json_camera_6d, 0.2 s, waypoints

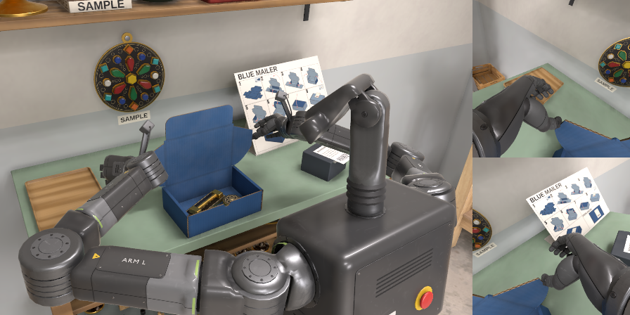R 60 -81 1336, -79 33 51, 33 -47 82, 55, tips 13 15 124, 21 84 125, 4 84 125, -13 84 121, -28 86 109. L -287 23 1138, 5 8 100, 100 8 -6, 56, tips 14 -14 124, 21 -85 126, 4 -84 125, -12 -85 121, -28 -87 109. Base. Camera 1569, 4 -86 -51
{"right": {"position": [0.060, -0.081, 1.336], "rotation": [-0.510, -0.820, -0.260, 0.332, -0.467, 0.819], "gripper": 0.055, "thumb": [0.013, 0.015, 0.124], "index": [0.021, 0.084, 0.125], "middle": [0.004, 0.084, 0.125], "ring": [-0.013, 0.084, 0.121], "little": [-0.028, 0.086, 0.109]}, "left": {"position": [-0.287, 0.023, 1.138], "rotation": [0.083, -0.993, 0.079, 0.995, 0.079, -0.057], "gripper": 0.056, "thumb": [0.014, -0.014, 0.124], "index": [0.021, -0.085, 0.126], "middle": [0.004, -0.084, 0.125], "ring": [-0.012, -0.085, 0.121], "little": [-0.028, -0.087, 0.109]}, "base": [0.000, 0.000, 0.000]}

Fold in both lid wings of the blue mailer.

{"right": {"position": [0.060, -0.066, 1.310], "rotation": [-0.511, -0.820, -0.260, 0.330, -0.466, 0.821], "gripper": 0.064, "thumb": [0.017, 0.005, 0.125], "index": [0.021, 0.084, 0.125], "middle": [0.004, 0.084, 0.125], "ring": [-0.013, 0.085, 0.121], "little": [-0.028, 0.086, 0.109]}, "left": {"position": [-0.257, 0.032, 1.125], "rotation": [0.083, -0.993, 0.079, 0.995, 0.078, -0.066], "gripper": 0.063, "thumb": [0.016, -0.005, 0.124], "index": [0.021, -0.084, 0.125], "middle": [0.004, -0.085, 0.125], "ring": [-0.013, -0.085, 0.121], "little": [-0.028, -0.088, 0.109]}, "base": [0.000, -0.001, 0.000]}
